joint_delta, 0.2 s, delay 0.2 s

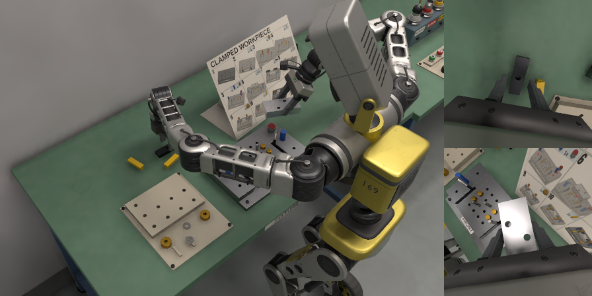R joints 106 55 -102 135 -94 57 24, 364 -92 145, 27 42 -87, 84 -54 0, 56. L joints 85 28 -93 53 90 -83 -71, 590 238 38, 0 0 -100, -99 11 0, 43. Torso joints 409. Base. Camera -303 875 1185, 48 -48 -74, -71 -71 1

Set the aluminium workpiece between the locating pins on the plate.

R480305527425541466440490 L499500500499500501500500 B500500500
